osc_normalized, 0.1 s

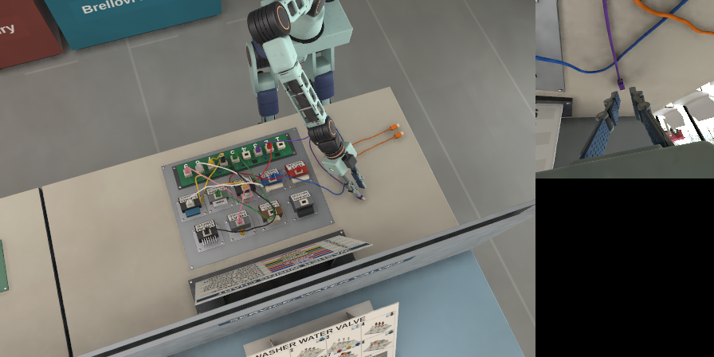R 616 -17 55, 51 37 -78, -60 80 0, 24. Base. Camera 1027 -538 1550, -34 15 -93, 34 94 3

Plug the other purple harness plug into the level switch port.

[0.004, -0.004, -0.008, 0.000, 0.000, 0.000, 0.65, 0.000, 0.000, 0.000]
